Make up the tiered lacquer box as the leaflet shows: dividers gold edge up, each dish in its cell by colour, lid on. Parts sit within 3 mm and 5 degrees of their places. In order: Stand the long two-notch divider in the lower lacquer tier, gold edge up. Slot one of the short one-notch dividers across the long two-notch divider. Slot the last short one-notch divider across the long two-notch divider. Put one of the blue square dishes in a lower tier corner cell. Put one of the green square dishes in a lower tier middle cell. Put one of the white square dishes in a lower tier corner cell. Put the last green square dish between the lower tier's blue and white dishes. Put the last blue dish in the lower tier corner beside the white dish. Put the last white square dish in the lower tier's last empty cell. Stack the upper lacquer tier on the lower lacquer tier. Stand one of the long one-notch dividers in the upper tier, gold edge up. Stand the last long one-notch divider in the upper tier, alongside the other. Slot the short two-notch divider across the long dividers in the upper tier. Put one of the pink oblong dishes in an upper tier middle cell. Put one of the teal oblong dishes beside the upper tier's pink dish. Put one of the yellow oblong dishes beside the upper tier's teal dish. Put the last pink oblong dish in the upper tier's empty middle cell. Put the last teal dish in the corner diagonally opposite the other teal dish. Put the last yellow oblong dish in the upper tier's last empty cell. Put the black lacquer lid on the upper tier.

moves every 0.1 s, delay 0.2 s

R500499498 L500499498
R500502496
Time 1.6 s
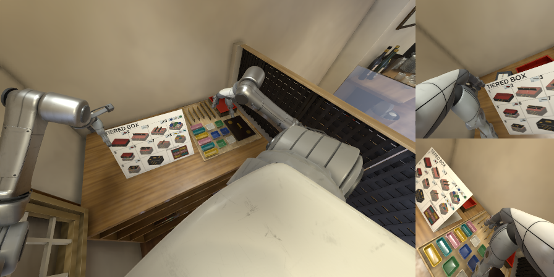C552 R519620388500600500430500571104t509490633i525612635m507613635r489613631e599608321 L391612342500600500570500429104t509510633i525388635m506387635r489387631e383594246 E455552

R501512488497498500500
R502530473491494501500e503512480
R504548455486491503500e505519465
R506561435482490505500e508523449
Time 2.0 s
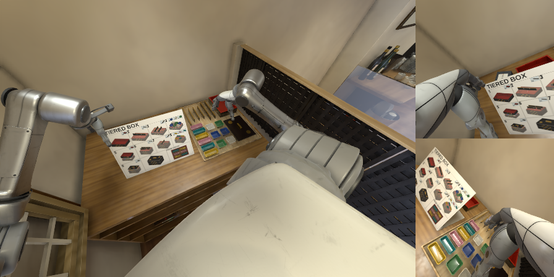C552 R520627382500600494427504568104t509490633i525612635m507613635r489613631e600611316 L391612342500600500570500429104t509510633i525388635m506387635r489387631e383594246 E455552

R507566416479489508500e509523434
R506562402477490512500e508518422
R504553391476492516500e505511412
R501540387477495519500e501503406
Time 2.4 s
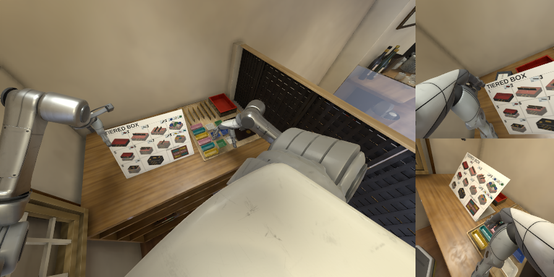C552 R521654347491593464416512553104t509490633i525612635m506613635r489613631e604620287 L391612342500600500570500429104t509510633i525388635m506387635r489387631e383594246 E455552

R497524391480499521500e496494405
R493509401483504522500e491486409
R491498415486508521500e486481417
R490491433489510518500e483478429
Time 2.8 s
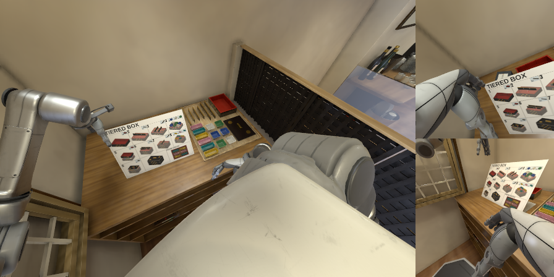C552 R519666300466572439413500549104t509490633i525612635m506613635r489613631e602617245 L391612342500600500570500429104t509510633i525388635m506387635r489387631e383594247 E455552

R490488450492510514500e482478443
R492488466495509511500e484482458
R495491479497506507500
R498495490499503503500
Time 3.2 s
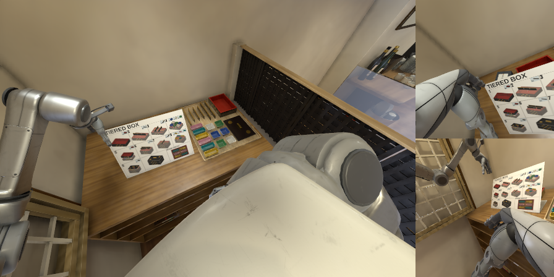C552 R514660277442554439423487562104t509490633i525612635m506613635r489613631e595608219 L391612343500600500570500429104t509510633i525388635m506387635r489387631e383594247 E455552

hold
R500500499
hold
hold
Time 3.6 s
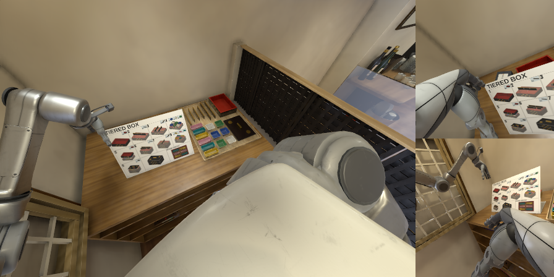C552 R513659275439552440425486564104t509490633i525612635m506613635r489613631e593606215 L391612343500600500570500429104t509510633i525388635m506387635r489387631e383593247 E455552

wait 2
R501499498
hold
R501499498
hold
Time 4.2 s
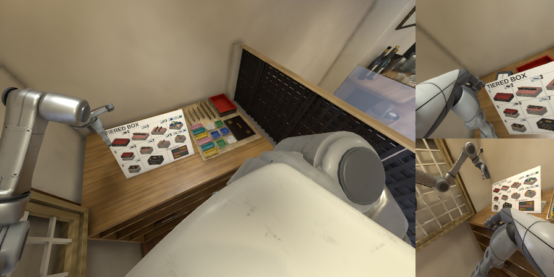C552 R513659275439552440425486564104t509490633i525612635m506613635r489613631e593606215 L391612343500600500570500429104t509510633i525388635m506387635r489387631e383593247 E455552

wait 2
Lr500501500
Lr499519501
Li501500500r499551488
Lr500566456
Lr501547446
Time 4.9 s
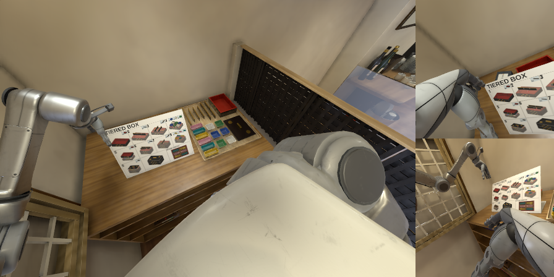C552 R513659275439552440425486564104t509490633i525612635m506613635r489613631e593606215 L391612343500600500570500429104t509510633i525388635m506387635r488399632e383593247 E455552

Lr502518459
Lr501502483
Lr501501493
Lt501494501i499500500m500505500r500499495
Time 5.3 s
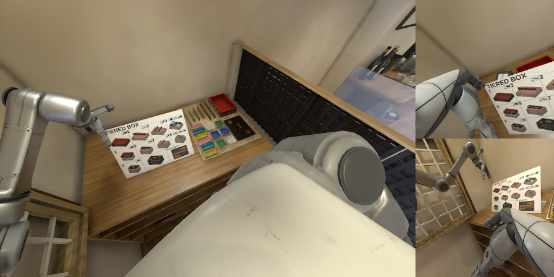C552 R513659275439552440425486564104t509490633i525612635m506613635r489613631e593606215 L391612343500600500570500429104t509510633i526388635m506387635r489457578e383593247 E455552

Lt502487502i500503501m500517501r500499497
Lt504473503i501517504m501517501
Lt506464501i503517504m501513501
Lt505468499i502517503m501512501
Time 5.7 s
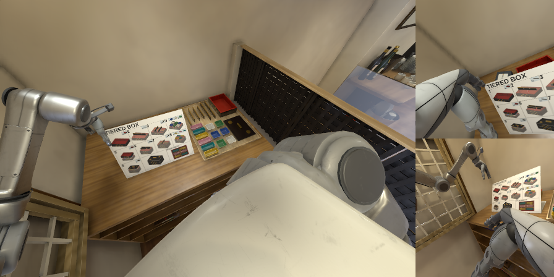C552 R513659275439552440425486564104t509490633i525612635m506613635r489613631e593606215 L391612343500600500570500429091t510501635i525389635m506398636r489457572e383593247 E455552

Li500517501m500511501
Li499514501m500511501
Li499511500m499512500
Li499507499m499512499
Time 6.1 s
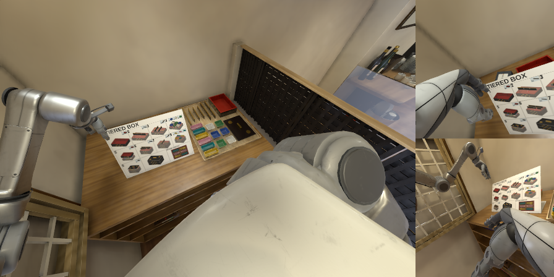C552 R513659275439552440425486564104t509490633i525612635m506613635r489613631e593606215 L391612343500600500570500429036t516466635i527414640m507414637r489457572e383593247 E455552

Li500502500m499512498
Li499503499m500510498
Li499504499
Li500502499
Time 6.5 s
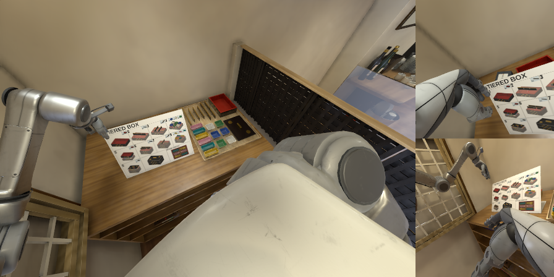C552 R513659275439552440425486564104t509490633i525612635m506613635r489613631e593606215 L391612343500600500570500429024t516464634i527421640m506429636r489457572e383593247 E455552

Li500504499
Li500505498
hold
L501498498i499504498
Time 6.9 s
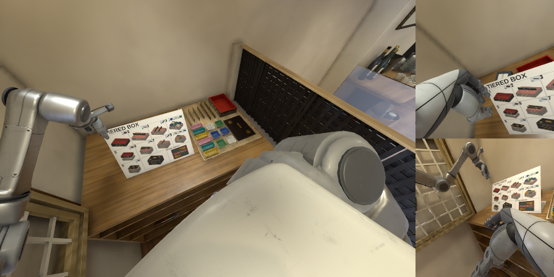C552 R513659275439552440425486564104t509490633i525612635m506613635r489613631e593606215 L391612343500600500570500429018t516464634i526428638m507433635r489457572e383593247 E455552

Li499503499
hold
hold
L501500498500499499500
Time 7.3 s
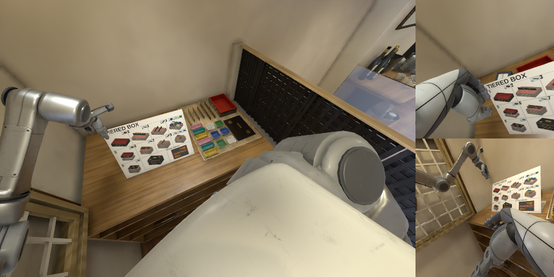C552 R513659275439552440425486564104t509490633i525612635m506613635r489613631e593606215 L391611342500600500570500429015t516464634i525433636m507433635r489457572e383593247 E455552

L506505497500497493500e500500499
L515512495500491482500e499501497
L523516492498485471500e498501497
L526515490496480465500e498501497
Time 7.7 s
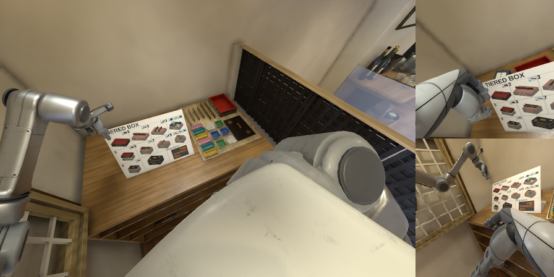C552 R513659275439552440425486564104t509490633i525612635m506613635r489613631e593606215 L395614341513599500574490434015t516464634i525433636m507433635r489457572e383594246 E455552

L525510491495479465500e498501496
L519504493494482472500e498500497
L511501495495489483500e498498499
L504499497498495492500
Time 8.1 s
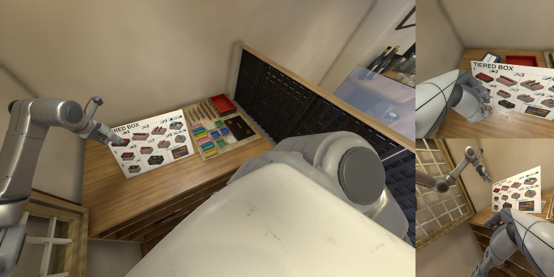C552 R513659275439552440425486564104t509490633i525612635m506613635r489613631e593606215 L407619338557582504576450458015t516464634i525433636m507433635r489457572e382594245 E455552

hold
hold
hold
B500500496
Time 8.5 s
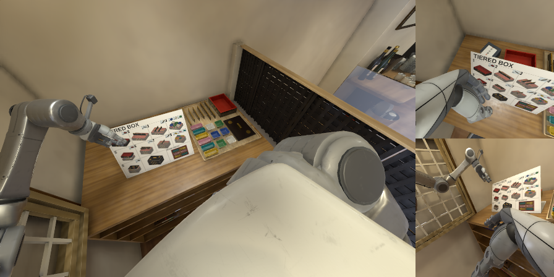C552 R513659275439552440425486564104t509490633i525612635m506613635r489613631e593606215 L408618338562578505574444463015t516464634i525433636m507433635r489457572e382594245 E455552

B500501491
B501501485
B501502478
B501502472
B502503467
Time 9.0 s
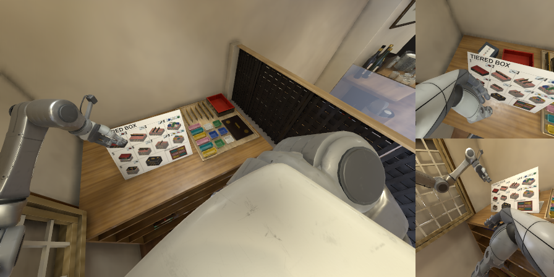C552 R513659275439552440425486564104t509490633i525612635m506613635r489613631e593606214 L408618338562578505574444463015t516464634i525433636m507433635r489457572e382594246 E455552

B502503461
B502504455
B503504450
B503504446
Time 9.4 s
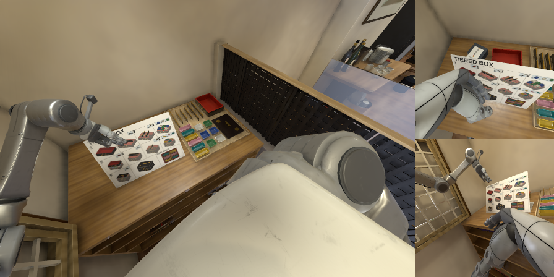C552 R513659275439552440425486564104t509490633i525612635m506613635r489613631e593606214 L408618338562578505574444463015t516464634i525433636m507433635r489457572e382594247 E455552

B503504441
B503505437
B503506433
L501499498 B503506429
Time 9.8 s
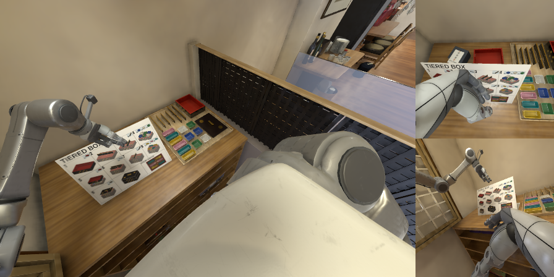C552 R513659275439552440425486564104t509490633i525612635m506613635r489613631e593606213 L408618338562578505574444463015t516464634i525433636m507433635r489457572e382594248 E455552

B504505425
B504506423
B504506421
B504506418
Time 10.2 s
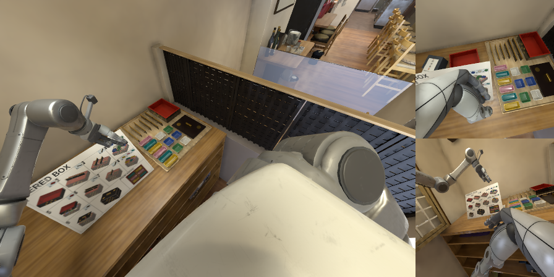C552 R513659275439552440425486564104t509490633i525612635m506613635r489613631e593606213 L408618338562578505574444463015t516464634i525433636m507433635r489457572e382594248 E455552

B505507416
B505507416
B504506416
B504506416
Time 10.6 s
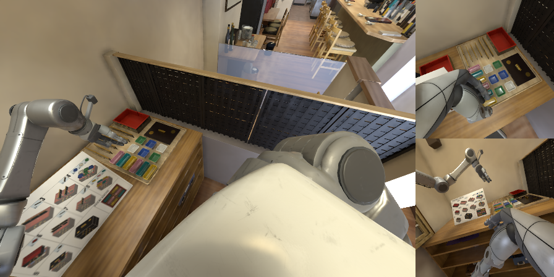C552 R513659275439552440425486564104t509490633i525612635m506613635r489613631e592606212 L408618338562578505574444463015t516464634i525433636m507433635r489457572e382594249 E455552

B504507416
B504507416
B504506418
B504506420
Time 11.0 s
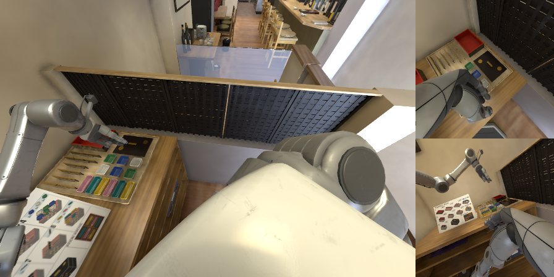C552 R513659274439552440425486564104t509490633i525612635m506613635r489613631e593606212 L408618338562578505574444463015t516464634i525433636m507433635r489457572e382594248 E455552

B504506421
B504506424
B504506428
B504506431
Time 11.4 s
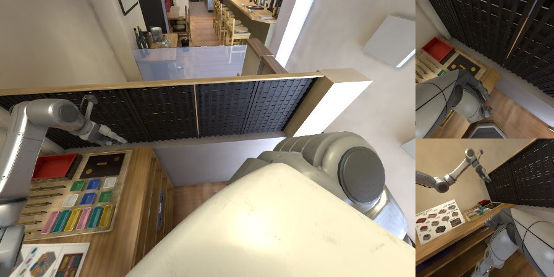C552 R513659275439552440425486564104t509490633i525612635m506613635r489613631e593606213 L408618338562578505574444463015t516464634i525433636m507433635r489457572e382594248 E455552

B503505434
B503504438
B503504443
B503504448
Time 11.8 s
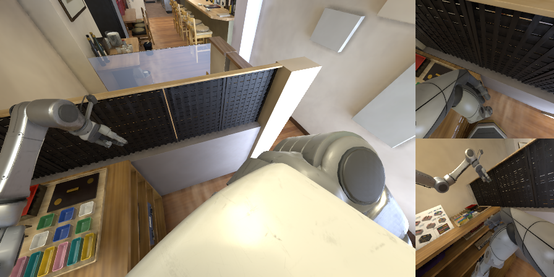C552 R513659275439552440425486564104t509490633i525612635m506613635r489613631e593606213 L408618338562578505574444463015t516464634i525433636m507433635r489457572e383594247 E455552

B502504453
B502504458
B502503464
B501502470
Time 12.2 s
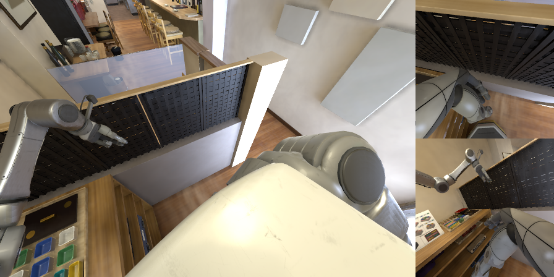C552 R513659274439552440425486564104t509490633i525612635m506613635r489613631e593606214 L408618338562578505574444463015t516464634i525433636m507433635r489457572e382594246 E455552

B501502475
B501502481
B501501488
B500500494
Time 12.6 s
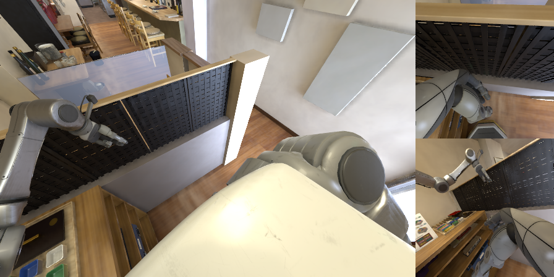C552 R513659275439552440425486564104t509490633i525612635m506613635r489613631e593606215 L408618338562578505574444463015t516464634i525433636m507433635r489457572e382594245 E455552

hold
hold
hold
E507500
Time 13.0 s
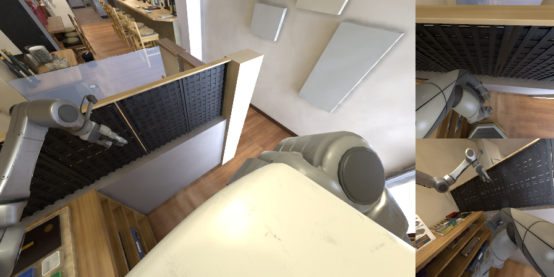C552 R513659275439552440425486564104t509490633i525612635m506613635r489613631e593606215 L408618338562578505574444463015t516464634i525433636m507433635r489457572e382594245 E455552

E524499
E549498
E578497
E606497
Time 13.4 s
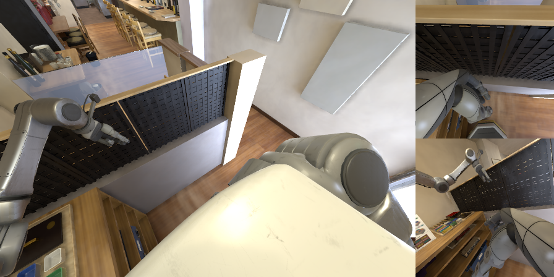C552 R515659274436552443428486568104t509490633i525612635m506613635r489613631e592606210 L414618343562578502572444459015t516464634i525433636m507433635r489457572e383594251 E458552

E630496
E648495
E661495
E668495
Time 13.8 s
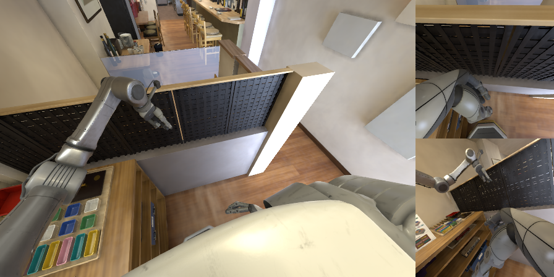C551 R533659261418552478467486593104t509490633i525612635m506613635r489613631e573606170 L474619368556578473545444431015t516464634i525433636m507433635r489457572e405594300 E485551

E668495
E661495
E648495
E628495
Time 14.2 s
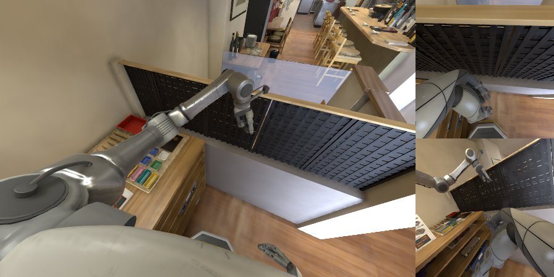C550 R545660230424552539537486592104t509490633i525612635m506613635r489613631e514606135 L572619349524578443488444418015t516464634i525433636m507433635r489457572e475595344 E526550

E604496
E576497
E545499
hold
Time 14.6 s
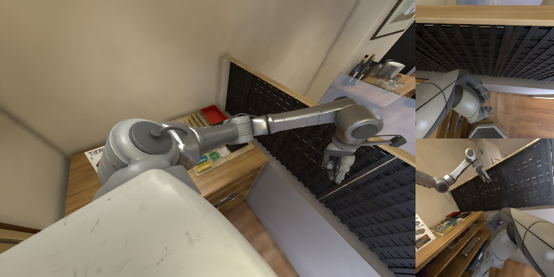C549 R538660205455552573580486559104t509490633i525612635m506613635r489613631e462607140 L624620293491578438447444437015t516464634i525433636m507433635r489457572e539595339 E558548

hold
hold
hold
hold
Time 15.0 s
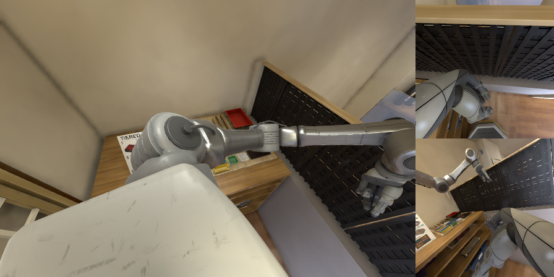C549 R535660201464552577586486550104t509490633i525612635m506613635r489613631e453607145 L630620278484578440440444443015t516464634i525433636m507433635r489457572e551595334 E564548

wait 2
R499502500 L499502500
R499508500e501509500 L499508500e500508500
R499515500e500517500 L499514500e501516500
R499520500e500522500 L499519500e501521500
R499523500e501523500 L499523500e500522500
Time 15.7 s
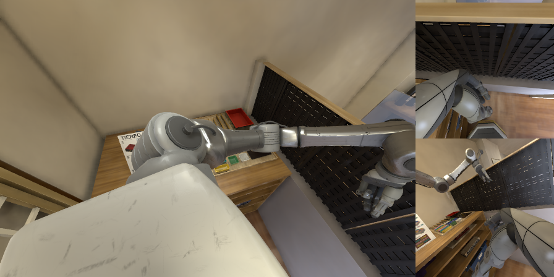C549 R536661201464552577586486550104t509490633i525612635m506613635r489613631e453608145 L630620278484578440440444443015t516464634i525433636m507433635r489457572e551597334 E564548

R499526500e502524500 L498527500e498524500
R499524500e501523500 L498523500e499523500
R499521500e500522500 L499520500e500521499
R499520499e500521500 L499519499e501520499
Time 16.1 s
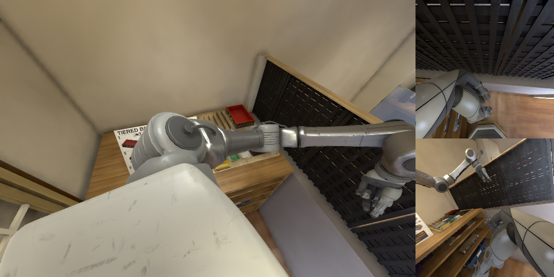C549 R536662201464552577586486550104t509490633i525612635m506613635r489613631e453609145 L630622278484578440440444443015t516464634i525433636m507433635r489457572e550597334 E564548

R499520499e500521500 L499519499e500520500
R499520500e500521500 L499519500e500520500
R499519500e500520500 L499519500e500520500
R499519500e500520500 L498519500e500520500
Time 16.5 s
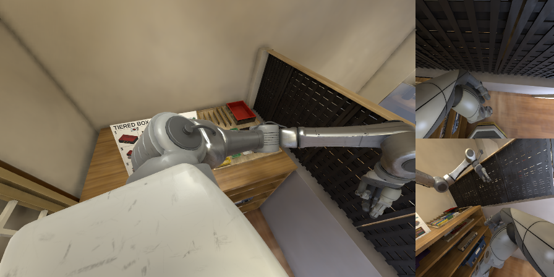C549 R536662201464552577586486550104t509490633i525612635m506613635r489613631e453609145 L630621278484578440440444443015t516464634i525433636m507433635r489457572e550597334 E564548

R499519500e500520500 L498519500e500520500
R499519500e500520500 L499518500e501519500
R499519500e500520500 L499519500e501519500
R499519500e500520500 L499518500e501520500
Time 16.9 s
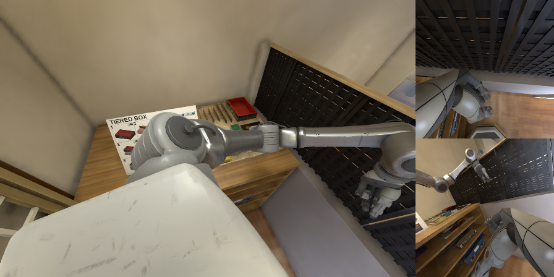C549 R536662201464552577586486550104t509490633i525612635m506613635r489613631e453609145 L630621278484578440440444443015t516464634i525433636m507433635r489457572e550597334 E564548

R499515500e499519500 L499515500e502519499
R499509500e499514499 L499508500e502513500
L499502500
hold
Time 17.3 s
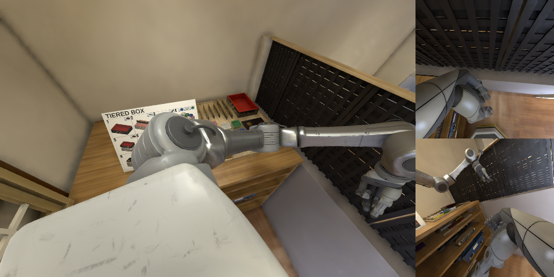C549 R536661201464552577586486550104t509490633i525612635m506613635r489613631e453608145 L630620278484578440440444443015t516464634i525433636m507433635r489457572e551596334 E564548

hold
hold
R499500500
hold
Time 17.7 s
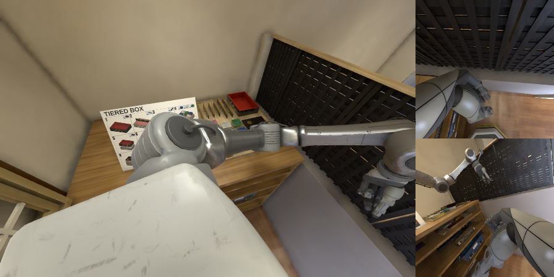C549 R536660201464552577586486550104t509490633i525612635m506613635r489613631e453607144 L630619278484578440440444443015t516464634i525433636m507433635r489457572e551595334 E564548

L498500500499499500500
L496499502497497500500e496500506
L493498504494494501500e492499512
L490498505490492502500e487500517
L486497507487489503500e483500521
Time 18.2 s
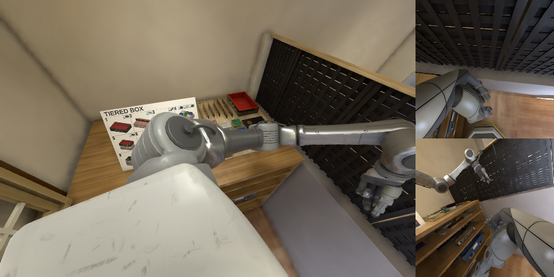C549 R535660201464552577586486550104t509490633i525612635m506613635r489613631e453607145 L629619279487575435443441443015t516464634i525433636m507433635r489457572e549595337 E564548

L483495509484486504500e478499526
L480493511481483507500e473498529
L476491513478480510500e469495532
L473488515475477513500e464493534
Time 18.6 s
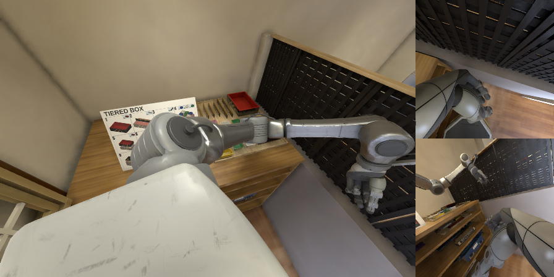C549 R535660201464552577586486550104t509490633i525612635m506613635r489613631e453607144 L623617282498558418460425448015t516464634i525433636m507433635r489457572e540595348 E564548

L470486518473474517500e459491535
L468484520471471522500e455487535
L467482524469468527500e451485533
L468480528467465531500e447482531
